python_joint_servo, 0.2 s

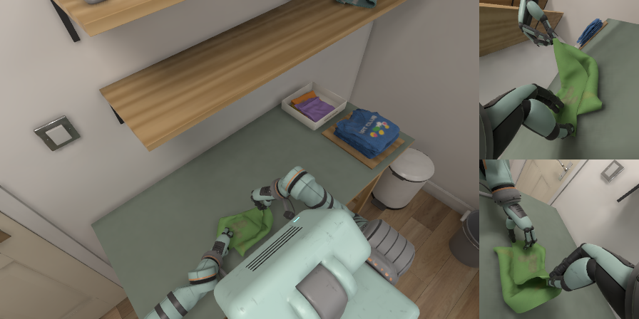R joints 22 29 -2 142 90 -131 57, 393 -188 918, 3 2 -100, 85 53 4, 0, tips 11 30 105, 16 39 104, 4 40 105. L joints 49 37 -71 116 18 -48 63, 410 -52 801, 24 -33 -91, -54 74 -40, 32, tips 13 -19 104, 18 -64 106, 3 -63 105. Torso joints 216. Base. Camera 63 92 1720, 52 -34 -78, -62 -78 -7
right.servo_j([0.391, 0.511, -0.032, 2.471, 1.569, -2.283, 0.998])
right.gripper.move(0.000)
right.move_thumb(0.011, 0.030, 0.105)
right.move_index(0.016, 0.039, 0.104)
right.move_middle(0.004, 0.040, 0.105)
left.servo_j([0.855, 0.648, -1.234, 2.027, 0.319, -0.831, 1.097])
left.gripper.move(0.032)
left.move_thumb(0.013, -0.019, 0.104)
left.move_index(0.018, -0.064, 0.106)
left.move_middle(0.003, -0.063, 0.105)
torso.move(0.216)
base.move(0.000, 0.000, 0.000)

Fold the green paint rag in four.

right.servo_j([0.388, 0.495, -0.057, 2.474, 1.538, -2.280, 0.999])
right.move_thumb(0.014, 0.047, 0.099)
right.move_index(0.017, 0.031, 0.100)
right.move_middle(0.004, 0.037, 0.103)
left.servo_j([0.843, 0.692, -1.238, 2.054, 0.315, -0.799, 1.082])
left.gripper.move(0.040)
left.move_thumb(0.012, -0.010, 0.104)
left.move_index(0.018, -0.063, 0.105)
